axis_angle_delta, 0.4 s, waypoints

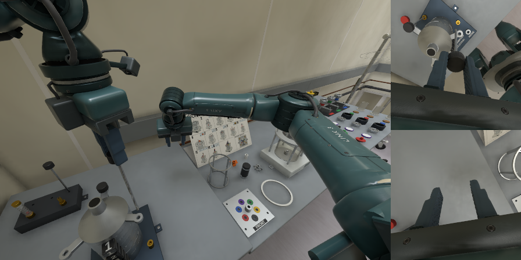R 546 -106 222, 34 -5 -94, -16 -99 -1, 42. L 343 42 392, -1 0 -100, -83 -56 1, 24. Base. Camera 113 -30 572, 78 -28 -56, -34 -94 0

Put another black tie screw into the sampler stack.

right position: 0.0 0.0 0.0
left position: -1.9 0.1 -0.6; rotation: 0.51 -0.86 0.02 0.7; gripper: 1.4
base: 0.0 0.0 0.0
